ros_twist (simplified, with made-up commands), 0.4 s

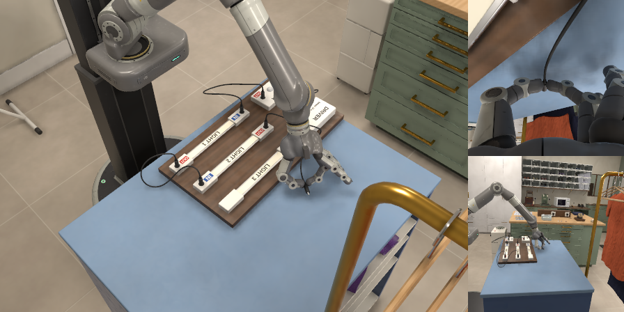R 742 60 887, 36 -15 -92, 56 82 9, 4, tips 0 -17 158, 30 110 167, 0 10 160, -30 112 167. Base. Camera 1172 -620 1988, -46 43 -77, 72 70 -3

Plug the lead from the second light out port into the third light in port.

twist: {linear: {x: -0.039, y: 0.026, z: 0.138}, angular: {x: 0.51, y: 0.71, z: -0.31}}
gripper: {position: 0.000}
thumb: {thumb_x: 0.000, thumb_y: 0.003, thumb_z: -0.002}
index: {index_x: 0.000, index_y: -0.019, index_z: 0.013}
middle: {middle_x: 0.000, middle_y: -0.005, middle_z: -0.005}
ring: {ring_x: 0.000, ring_y: -0.023, ring_z: 0.014}
cmd_vel: {linear: {x: 0.000, y: 0.000}, angular: {z: 0.000}}
